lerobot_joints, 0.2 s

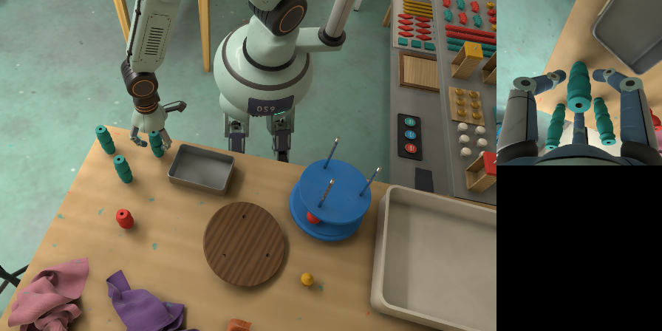R joints 60 33 123 16 21 -59, 183 -361 73, 0 -1 -100, 96 -28 0, 48, tips 0 -32 146, 28 16 147, -28 16 147. Torso joints 291. Base. Camera 828 -226 962, -51 12 -85, 13 99 6
{"j1.pos": 60.2, "j2.pos": 33.4, "j3.pos": 122.5, "j4.pos": 16.3, "j5.pos": 21.1, "j6.pos": -59.2, "grip.pos": 34, "thumb_x.pos": 0.0, "thumb_y.pos": -31.5, "thumb_z.pos": 146.3, "index_x.pos": 28.0, "index_y.pos": 15.9, "index_z.pos": 146.8, "middle_x.pos": -27.8, "middle_y.pos": 15.9, "middle_z.pos": 146.6, "t1.pos": 290.6, "forward.pos": 0.0, "left.pos": 0.0, "turn_left.pos": 0.0}

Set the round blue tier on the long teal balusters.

{"j1.pos": 60.5, "j2.pos": 29.6, "j3.pos": 122.8, "j4.pos": 14.1, "j5.pos": 24.5, "j6.pos": -57.2, "grip.pos": 34, "thumb_x.pos": 0.0, "thumb_y.pos": -32.4, "thumb_z.pos": 146.3, "index_x.pos": 28.4, "index_y.pos": 16.3, "index_z.pos": 146.7, "middle_x.pos": -28.0, "middle_y.pos": 16.2, "middle_z.pos": 146.6, "t1.pos": 290.7, "forward.pos": 0.0, "left.pos": 0.0, "turn_left.pos": 0.0}
